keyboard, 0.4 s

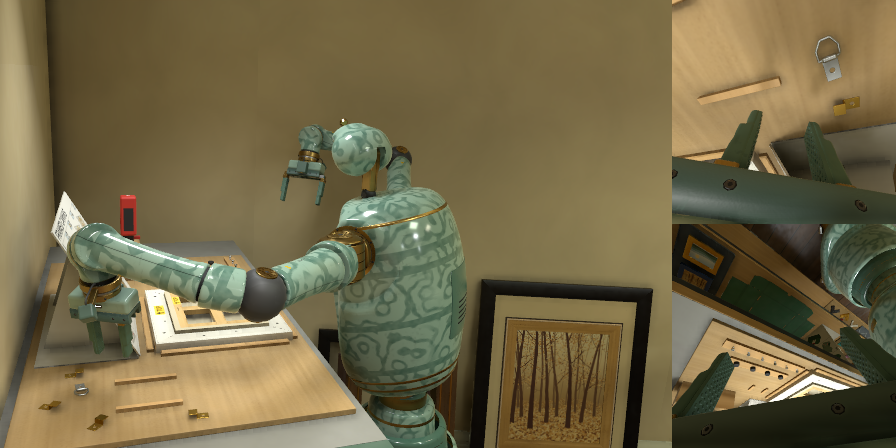R -94 368 1958, -13 92 -37, 94 0 -34, 110. L -383 495 1064, 4 97 23, -99 1 16, 45. Base. Camera 1450, 1 22 98, 100 -5 0

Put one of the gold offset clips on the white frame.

L> a55 f6 w3 q1
